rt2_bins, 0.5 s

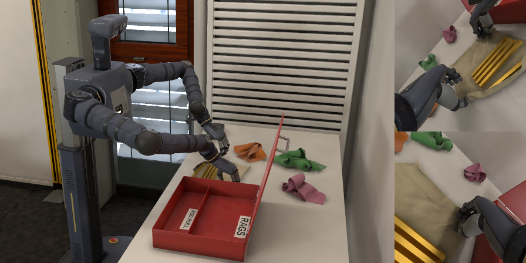R 589 25 815, 2 2 -100, 97 22 2, 16, tips 15 32 125, 21 62 125, 4 63 125, -12 63 122, -28 65 109. L 468 233 853, 3 -1 -100, -97 25 -3, 46, tips 16 -19 124, 21 -79 125, 4 -81 125, -13 -82 122, -28 -84 109. Base. Camera 1031 -1624 1747, -31 87 -38, 94 33 0

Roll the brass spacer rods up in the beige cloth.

0 128 128 128 128 128 128 218 128 127 128 128 128 128 128 128 128 128 128 128 128 128 128 133 147 127 128 128 113 111 128 129 128 128 128 128 128 128 128 128 128 128 128 128 128 128 128 128
